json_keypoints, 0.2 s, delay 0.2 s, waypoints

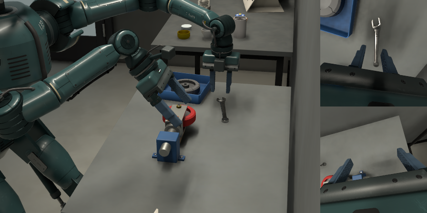R 618 -60 215, 62 15 -77, 23 -97 -1, 110. L 556 372 71, -1 0 -100, 98 20 -1, 38. Base. Camera 1096 -1073 804, -41 79 -46, 89 45 -3
{"right": {"points": [543.6, -78.0, 307.5, 603.4, 3.5, 215.7, 633.3, -122.9, 214.9]}, "left": {"points": [557.4, 372.2, 190.8, 584.8, 377.7, 70.6, 527.9, 366.1, 71.1]}, "base": [0.0, 0.0, 0.000]}

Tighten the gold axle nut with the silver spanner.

{"right": {"points": [542.3, -77.6, 307.0, 602.8, 3.2, 215.3, 632.6, -123.2, 215.5]}, "left": {"points": [559.3, 382.4, 180.8, 585.6, 392.0, 60.6, 531.1, 372.1, 61.1]}, "base": [-0.2, -0.1, 0.000]}
